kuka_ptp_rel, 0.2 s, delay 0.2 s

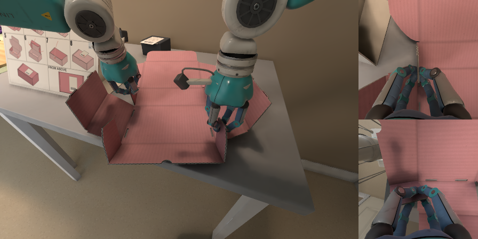R joints 89 29 -105 97 -89 58 -54, 389 -78 862, -6 0 -100, 73 -68 -4, 2, tips 0 -7 122, 7 0 123, 0 8 123, -8 0 122. L joints 64 40 -77 94 -130 71 30, 527 163 865, 39 2 -92, 67 -69 27, 2, tips 0 7 123, 8 0 123, 0 -8 122, -7 0 123. Torso joints 499. Base. Head 2 44. Camera 157 3 1097, 72 3 -69, 4 -100 0

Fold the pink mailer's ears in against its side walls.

R: PTP_REL {A1 -1.04, A2 -1.36, A3 0.37, A4 -4.23, A5 1.18, A6 0.91, A7 -3.13}
R: GRIP(0.0)
L: PTP_REL {A1 -1.04, A2 0.26, A3 -0.57, A4 1.72, A5 -1.47, A6 0.46, A7 1.46}
L: GRIP(0.0)
